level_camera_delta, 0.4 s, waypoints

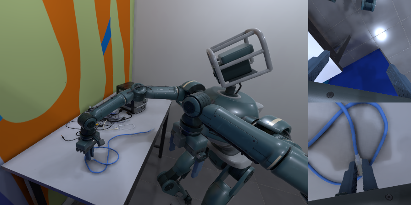R -263 592 545, -3 100 0, -29 -1 -96, 11. L 134 377 363, 0 100 0, 48 0 -88, 110. Camera 618, 4 43 90, 100 -10 0

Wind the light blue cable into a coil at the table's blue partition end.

R500500500499500500525 L500500501
